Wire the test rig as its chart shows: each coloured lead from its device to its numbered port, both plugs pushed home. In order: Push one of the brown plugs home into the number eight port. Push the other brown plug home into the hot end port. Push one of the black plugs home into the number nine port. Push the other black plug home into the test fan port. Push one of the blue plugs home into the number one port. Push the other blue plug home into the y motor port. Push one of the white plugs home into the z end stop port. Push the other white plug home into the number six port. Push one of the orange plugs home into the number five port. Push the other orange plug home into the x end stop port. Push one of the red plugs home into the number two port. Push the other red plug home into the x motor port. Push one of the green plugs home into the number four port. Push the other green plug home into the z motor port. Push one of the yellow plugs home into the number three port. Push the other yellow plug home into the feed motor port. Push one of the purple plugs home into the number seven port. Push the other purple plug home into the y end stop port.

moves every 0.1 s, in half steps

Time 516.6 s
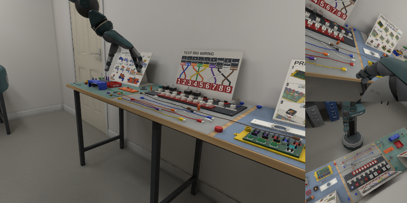C515 R474515430500600501599500513096t515488623i521606624m504606625e377408413

hold
Rm500498500
Ri498500500m500481499
Ri496500500m500456485
Ri495500500m501445462
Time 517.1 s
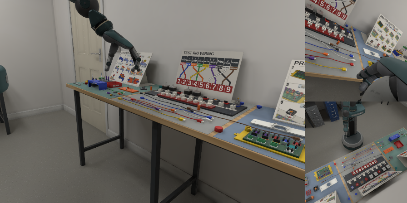C515 R474515430500600501599500513086t515488623i518605624m504572617e377408413

Rm502459456
Ri498500500m502482469
Rm501496487
Rm500499494
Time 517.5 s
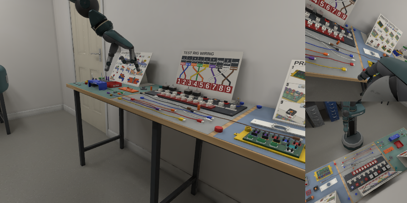C515 R474515430500600501599500513072t515488623i516605624m506544578e377408413

Rm500500495
B503500499
B511500496
B522500492
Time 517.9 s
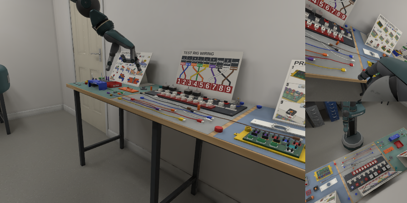C515 R476514431500600501599500512072t515488623i516605624m506544574e378408414

B533500487
B543499483
B551499480
B559499478
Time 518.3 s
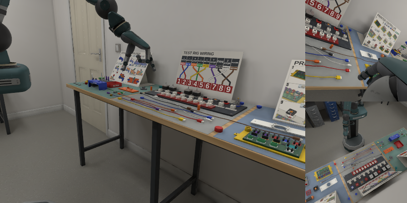C515 R491515436500600501600500508072t515488623i516605624m506544574e391408422

B565499477
R501500499 B570498473
B571498473
B572498473
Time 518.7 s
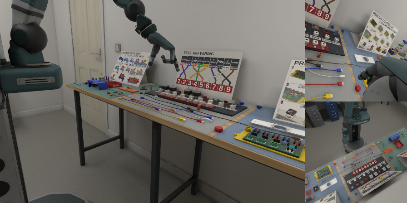C515 R516515443500600501600500500072t515488623i516605624m506544574e414408436

B570498475
B567498475
B562499478
B556499480
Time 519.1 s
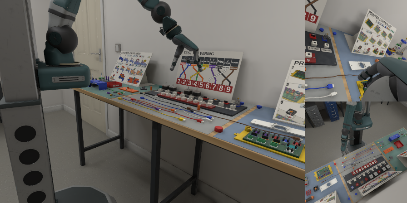C515 R539515448500600501600500493072t515488623i516605624m506544574e438408448

B547499482
R499500501 B537499485
B527500491
R497498500 B516500495
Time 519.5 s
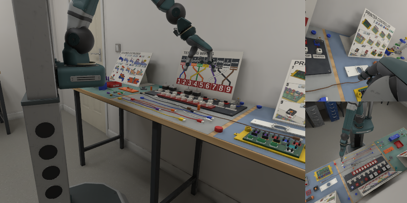C515 R552515450500600501599500490072t515488623i516605624m506544574e452408454

hold
hold
hold
hold
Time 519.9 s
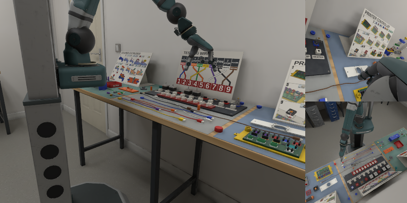C515 R552514449500600501599500489072t515488623i516605624m506544574e453408455

hold
hold
R500502503506506503500t500503501i500497501
R501506504511514509500t500512501i500489501
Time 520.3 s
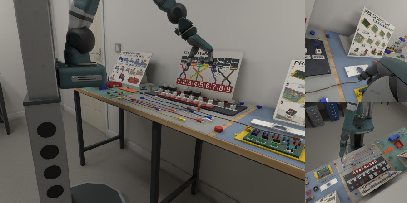C515 R552515450499600503599502486069t515489624i516604624m506544574e454408455

R503510506516520515500t500511501i500489501
R501512507518524516500t500513500i500487500
R501512510519526518500t500511500i500487500
R501512510519528518500t500512500i500487500
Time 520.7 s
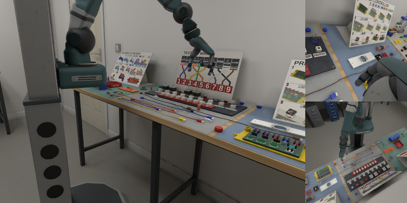C515 R552517452488598517594516471044t515506624i516585625m506544574e458410455

R501512510518530519500t500514500i500487500
R501512510518530519500t500512500i500488500
R501514510515530519500t500510500i500488500
R501514510515530519500t500509500i500489500
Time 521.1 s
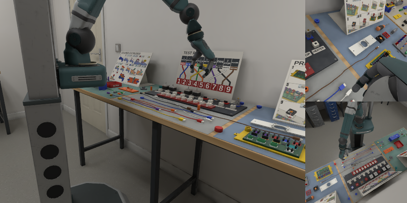C515 R552520454480593531583533454022t515520625i516570625m506544574e463412454

R501514510513530520500t500509500
R501512510511532520500t500510500i499495500
R500514511511532520500t500503499i500496499
R500514511509532519500t501516495i502481494m500500498
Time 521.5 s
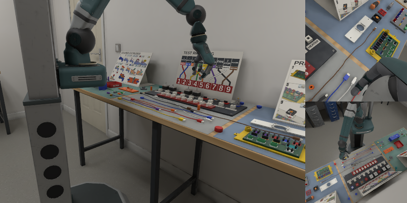C515 R552522457476587543565548441010t515529624i516563625m506544574e468415454

R500514511508532520500t500505499i500495499m500499500
R500512511506532521500t501515496i502487496m500500498
R500514511506532521500t499495502i498510503m500500501
R500514511503532521500
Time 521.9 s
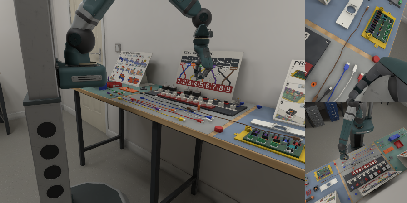C515 R552525460474581552542558430000t515537623i516556624m506543573e474418455

R500514511502532520500
R498514513501532521500t500496501
R498514513499532523500
R499512514498532521500
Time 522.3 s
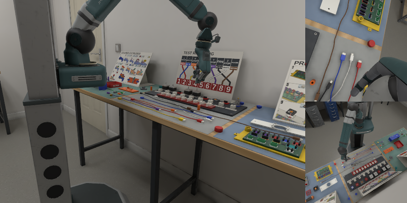C515 R551528463475577558516562423007t515531624i515563625m506543574e479422456

R499512514496532522500
R498512513495532521500
R499514514493530522500
R499514514492530524500
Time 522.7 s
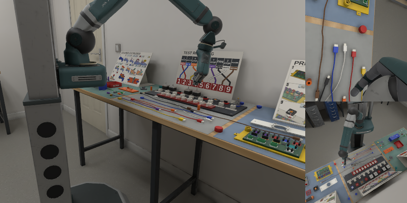C515 R551530466476576560489559420007t515531624i515563625m506543574e485427457

R499512514491530522500
R498512513488530522500
R498512513486530521500
R499514514485528522500
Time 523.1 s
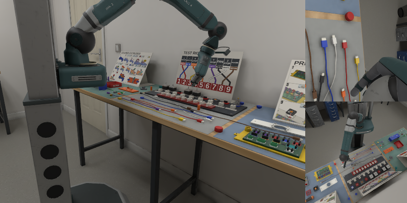C515 R551532468477578559466550421007t515531624i515563625m506543574e491433459

R499514514485526522500
R499516514482526522500
R501518516481526520500
R501524516479526522500
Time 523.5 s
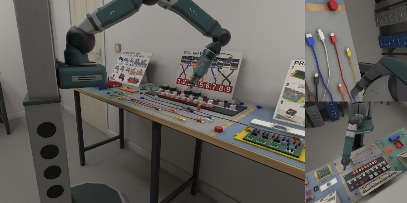C515 R551536472476582552442531425007t515531624i515563625m506543574e497441462

R499532514479524522500
R499538514478522520500
R499544514477520519500
R499546514478518518500
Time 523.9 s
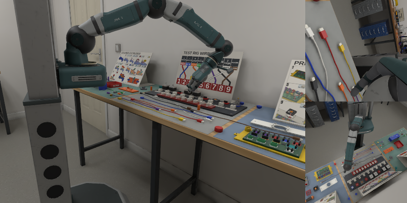C515 R550544474472586543428510432007t515531624i515563625m506543574e503453465

R500542511482514513500
R501534507487510509500
R500520503491506505500
hold
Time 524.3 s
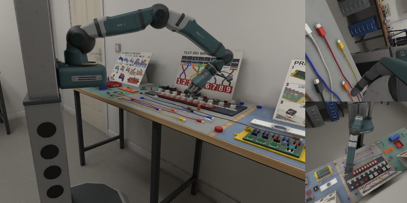C515 R550550476469587537423500436007t515531624i515563625m506543574e507463467

hold
hold
R504520510500498500500
R508542520500496500500
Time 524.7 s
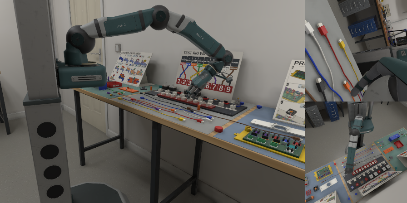C515 R550551476469587537423500436007t515531624i515563625m506543574e507464468

R509560524500494500500
R508562523
R505558514501496499500
R503544506
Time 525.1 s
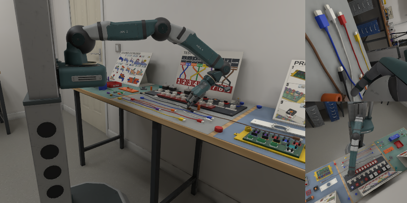C515 R552565481467587536426500433007t515531624i515563625m506543574e510475471

R500524500
hold
R500504500
hold
Rt500505500i500497500
hold
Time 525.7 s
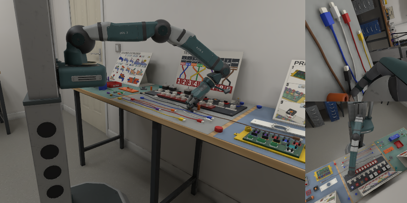C515 R552566481467587536426500433006t515532624i515562625m506543574e510477471

Ri500496500
Rt500504500i501495500
Rt500504500i500499500
hold
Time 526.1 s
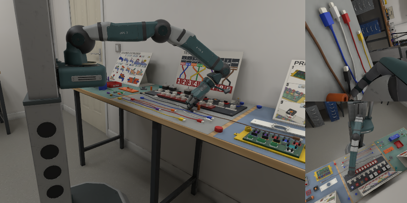C515 R552566481467587536426500433000t515537624i515561626m506543574e510477471

Rt500501500i500498499
Rt500503498i501492498
Rt501508497i502488497m500500497
Rt501511496i502485495
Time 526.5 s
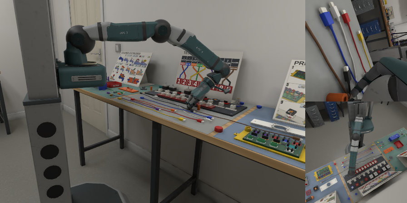C515 R552566481467587536426500433000t515538624i515561626m506543574e510477471

R501500499m500500497
R501478499m500500497
R501452499m500500497
R501438499i502487496m500500497
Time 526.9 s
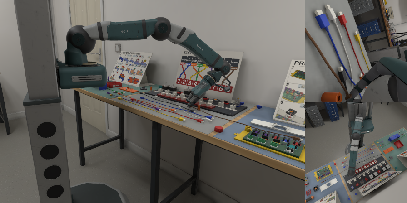C515 R552562481467587536426500433000t515539624i516559625m506544569e509474471

R500444500m500500497
R500466500
Rm500500497
hold
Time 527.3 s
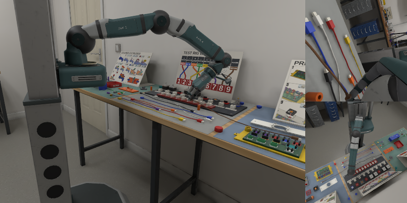C515 R552554481468587536426500433000t515539624i516559625m507544566e508468471

Rm500500497
R500496500
R501478501505498493500
R503456500508494485500m500501499
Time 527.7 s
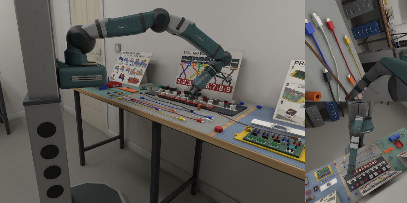C515 R552552481470588537427504432000t515539624i516559625m507544563e508466471

R504438502514490476500
R506434503515488472500
R507442505515486469500
R507454505515484469500
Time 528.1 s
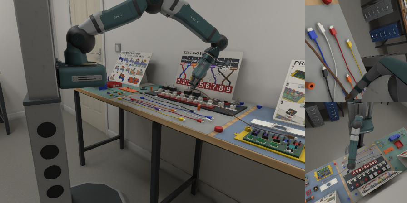C515 R554540482483588545436525427000t515539624i516559626m507545563e500448469

R506468503514484468500
R506478503513484469500
R507486505511484468500
R510492505511482468500
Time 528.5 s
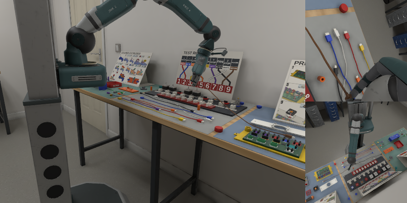C515 R556535483497586551453544424000t515539624i516559626m507545563e492435468

R507496505508482468500
R507498505508482468500
R507500505508482468500
R508500503506482468500
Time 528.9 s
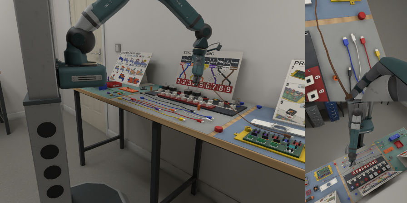C515 R558535484509582557475557422000t515539624i516559626m507545563e485427466

R508500503506482468500
R506500503504482466500
R507502505503482468500
R508502503503482468500
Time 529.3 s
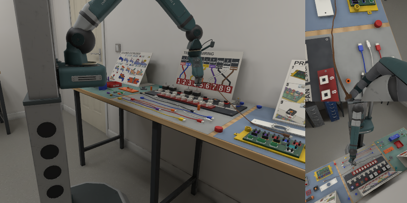C515 R560535485519577561499563422000t515539624i516559626m507545563e479422465

R508502503501482466500
R508500503499482466500
R508500503499482466500
R508502503497482467500
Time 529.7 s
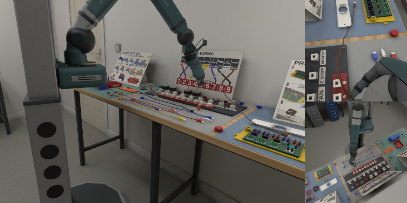C515 R562535486529571565524560424000t515539624i516559626m507545563e475420465

R508502503496482466500
R508500503496484466500
R508500503496484466500
R508502506494484464500
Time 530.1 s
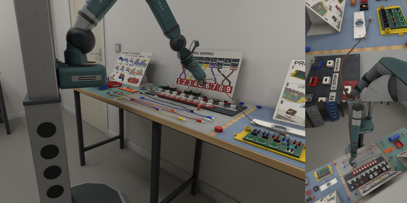C515 R564535487537565566546549426000t515539624i516559626m507545563e475419465

R508504506493486466500
R507506505493486466500
R508510503493486466500
R510514505491488464500
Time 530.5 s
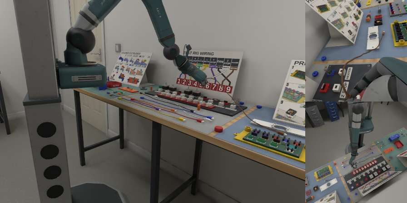C515 R566536488545559567564532430000t515539624i516559626m507545563e478422465

R510522505490488466500
R507528505490488466500
R507534505490490466500
R507538505491492470500
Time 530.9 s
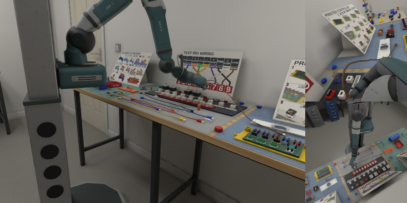C515 R568542489553552567574510433000t515539624i516559626m507545563e487430467

R507538505491494476500
R506530503494496481500
R501518501498498489500
hold
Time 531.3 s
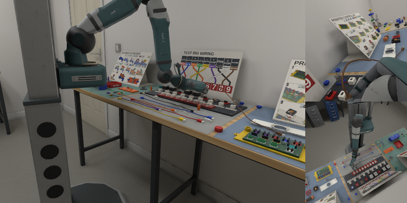C515 R569547489557548567576499435000t515539624i516559626m507545563e495439468

hold
hold
R498508504507502499500
R497516511511502498500
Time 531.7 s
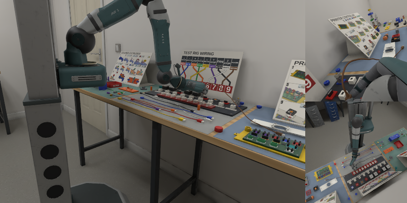C515 R568548490558545568576501435000t515539624i516559626m507545563e496440469

R497526514514502498500
R497532514514502498500
R497534508511502498500
R498530504
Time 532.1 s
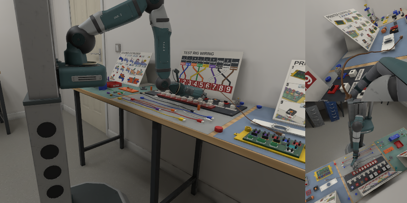C515 R568554492559539571575505434000t515539624i516559626m507545563e500447471

R501518501
R500508500
hold
hold
R500500500499500501500
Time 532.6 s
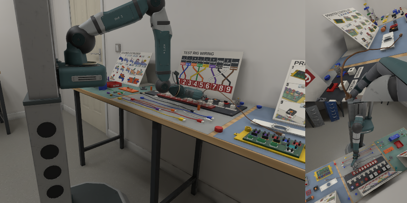C515 R568556492559538571575505434000t515539624i516559626m507545563e501450471

R499502499
R499504499500500503500
R500508500
R500508500
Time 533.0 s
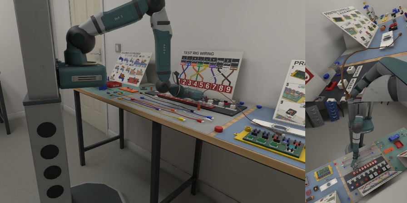C515 R568557492559540571575506434000t515539624i516559626m507545563e501450471

R499508501
R499506501
hold
hold
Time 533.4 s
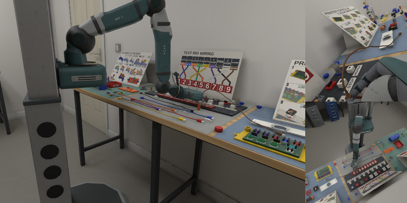C515 R568558492559539571575506434000t516539624i516559625m507545563e502451471

R503506506
R507510510499498501500t501517493i503481492
R507512510t502523489i505474488
R503512506t502524489
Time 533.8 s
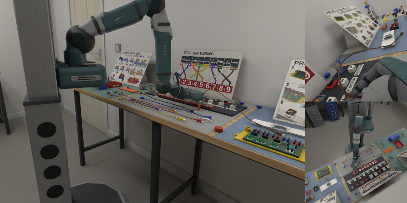C515 R569558493559539571575506435000t517539623i516558625m507545563e502452472

R496512501
R493514498t501523490i505474488
R496514498
R497514503
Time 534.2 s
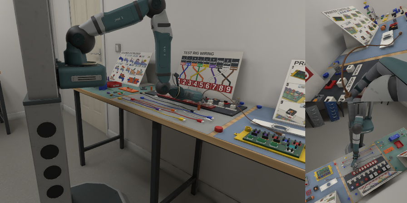C515 R568559492559539571575505434000t518539623i516558625m507545563e502452471

R501514507
R505514512
R505516512
Rt499523490
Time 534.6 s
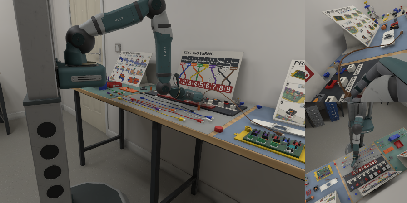C515 R569559493559539571575505435000t519540623i516558625m507545563e502453472

R496516504t500523489
R494514500
R494514500
R497514503
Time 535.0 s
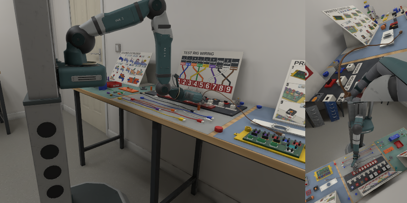C515 R568560493559539571575505434000t519540623i516559625m507545563e503453472

R498514504
R500514506
hold
hold
R500506506
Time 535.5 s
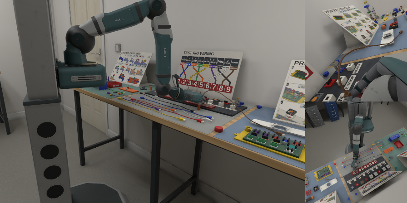C515 R568560493559539571575505435000t520540623i516559625m507545563e503454472

R501500504
R501500504
hold
hold
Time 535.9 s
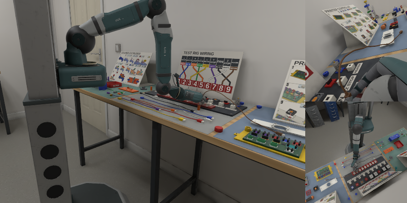C515 R568560493558540571575506435000t518540623i516559625m507545563e502453472

R503502503500500500500t500512496i502486495
R504500502t501500500i500499500
Rt500498500i500502500
Rt500497500i500504500
